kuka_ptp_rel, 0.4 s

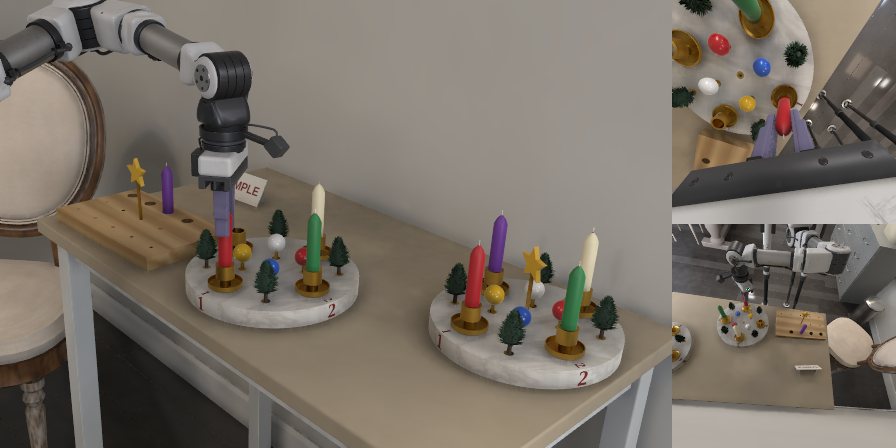R joints -17 106 89 120 76 83 -43, 538 -292 133, 0 -1 -100, -86 -50 0, 20. Torso joints 611. Base. Camera -251 -1058 575, 76 54 -37, 59 -80 5

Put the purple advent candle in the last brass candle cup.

GRIP(33.8)
